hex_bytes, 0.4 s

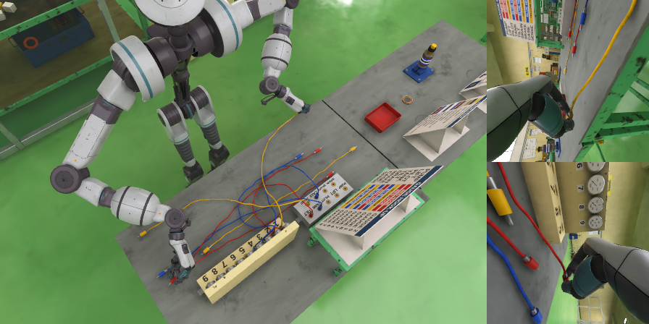R -287 1509 287, -47 63 -62, 71 -16 -69, 1, tips 20 43 153, 24 74 155, 9 55 79. L 325 1524 1173, 65 65 40, -59 10 80, 1, tips 21 -44 152, 24 -74 155, 9 -56 78. Base. Camera 1580, 0 88 48, 100 0 0

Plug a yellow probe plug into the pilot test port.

66384A4567AF98FAC5FFF8098777CC81878B7CC80080080076B49B5798099F86ECFFF8027C17DD80C8447E1800800800800800800
